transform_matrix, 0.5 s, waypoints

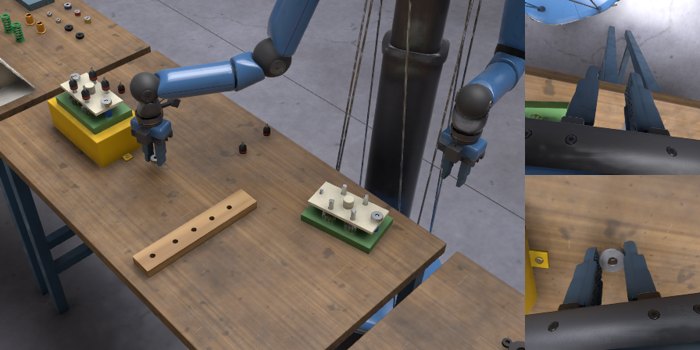R 341 -579 39, 1 0 -100, 15 99 0, 27. L 253 169 119, 0 0 -100, 43 90 0, 30. Base. Camera 1508 114 1215, -69 -24 -68, -32 95 0
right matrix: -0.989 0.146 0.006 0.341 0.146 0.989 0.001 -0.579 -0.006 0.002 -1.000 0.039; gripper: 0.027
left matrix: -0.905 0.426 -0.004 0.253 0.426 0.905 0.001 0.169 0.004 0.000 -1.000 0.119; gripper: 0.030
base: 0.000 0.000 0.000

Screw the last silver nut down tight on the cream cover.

right matrix: -0.932 -0.363 -0.002 0.345 -0.363 0.932 0.001 -0.395 0.001 0.001 -1.000 0.071; gripper: 0.000
left matrix: -0.904 0.426 -0.004 0.253 0.426 0.905 0.000 0.170 0.003 -0.001 -1.000 0.119
